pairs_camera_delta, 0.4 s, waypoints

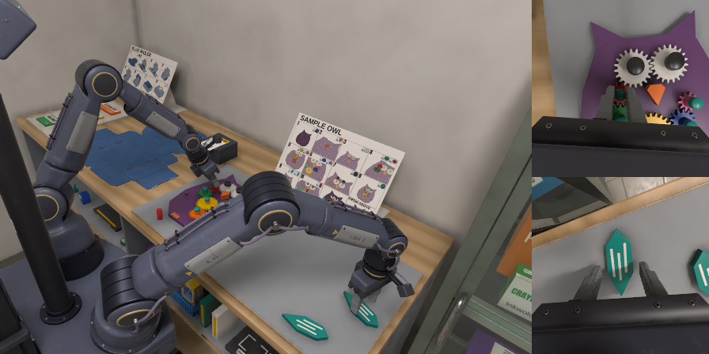R 249 319 915, -7 83 55, -83 26 -50, 55. L -186 18 1298, 26 63 73, 61 47 -63, 17. Base. Camera 799, 7 -83 -55

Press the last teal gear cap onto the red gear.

R: position x=-1 y=+15 z=+11 rotation rx=-0.5 ry=+0.7 rz=-0.1 | L: position x=+0 y=-2 z=-1 rotation rx=+0.2 ry=-0.1 rz=+0.0 grip=-17 | base forward=+0 left=+0 turn_left=+0.0
